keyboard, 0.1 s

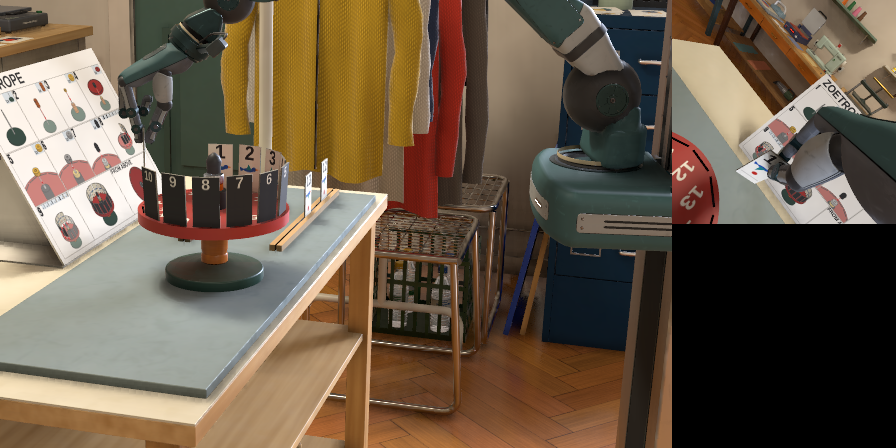R -275 345 1616, -6 100 -2, -100 -6 -3, 0, tips 15 38 124, 17 51 126, 6 44 69. Camera 541, 1 28 96, 100 -2 0

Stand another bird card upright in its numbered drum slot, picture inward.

> a6 r1 s22 q1
